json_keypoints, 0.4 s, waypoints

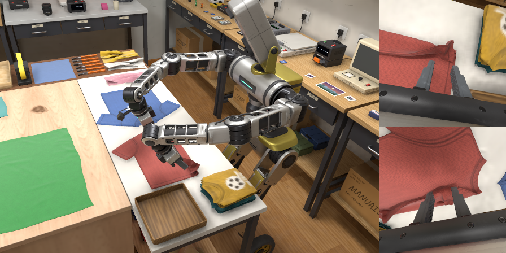R 503 -89 926, -36 3 -93, -6 -100 -1, 34. L 467 130 917, -59 1 -81, 2 100 0, 33. Base. Camera 905 961 1767, -39 -71 -58, -89 45 5
{"right": {"points": [546.5, -92.2, 1037.4, 504.6, -61.9, 925.8, 501.5, -115.8, 925.4]}, "left": {"points": [537.2, 128.3, 1013.9, 467.3, 156.3, 916.9, 466.4, 103.7, 916.6]}, "base": [0.0, 0.0, 0.000]}

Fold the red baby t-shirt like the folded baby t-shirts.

{"right": {"points": [563.0, -88.0, 1083.6, 563.3, -60.1, 963.8, 563.6, -114.1, 963.4]}, "left": {"points": [547.9, 131.9, 1075.6, 522.0, 156.9, 958.1, 529.2, 104.8, 957.2]}}
